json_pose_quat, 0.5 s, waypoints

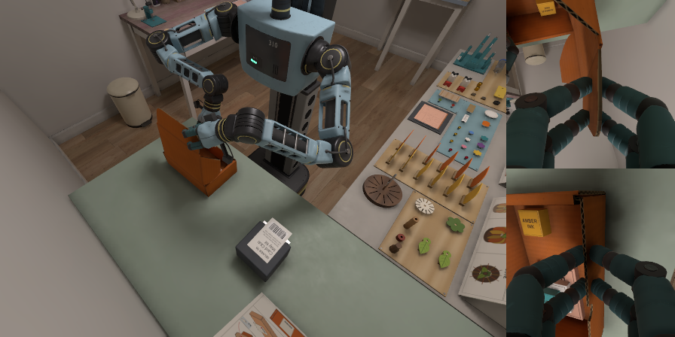R 402 -49 63, 37 0 -93, -93 1 -37, 0, tips 19 -8 130, 19 6 130, -19 7 129, -19 -7 131. L 522 61 249, 27 -81 -52, 95 12 29, 0, tips 18 9 131, 19 -4 129, -19 -6 130, -19 7 130. Base. Camera 757 514 752, -44 -39 -81, -67 74 0
{"right": {"position": [0.402, -0.049, 0.063], "rotation": [0.134, -0.693, 0.696, -0.133], "gripper": 0.000, "thumb": [0.019, -0.008, 0.130], "index": [0.019, 0.006, 0.130], "middle": [-0.019, 0.007, 0.129], "ring": [-0.019, -0.007, 0.131]}, "left": {"position": [0.522, 0.061, 0.249], "rotation": [0.439, 0.626, 0.608, -0.212], "gripper": 0.000, "thumb": [0.018, 0.009, 0.131], "index": [0.019, -0.004, 0.129], "middle": [-0.019, -0.006, 0.130], "ring": [-0.019, 0.007, 0.130]}, "base": [0.000, 0.000, 0.000]}

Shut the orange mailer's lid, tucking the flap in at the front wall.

{"right": {"position": [0.403, -0.049, 0.063], "rotation": [0.135, -0.693, 0.696, -0.134], "thumb": [0.019, 0.004, 0.123], "index": [0.019, -0.012, 0.120], "middle": [-0.019, -0.004, 0.124], "ring": [-0.019, 0.012, 0.120]}, "left": {"position": [0.523, 0.062, 0.247], "rotation": [0.440, 0.628, 0.609, -0.205], "thumb": [0.018, -0.004, 0.125], "index": [0.019, 0.010, 0.122], "middle": [-0.019, 0.010, 0.122], "ring": [-0.019, -0.011, 0.122]}, "base": [0.000, 0.000, -0.001]}
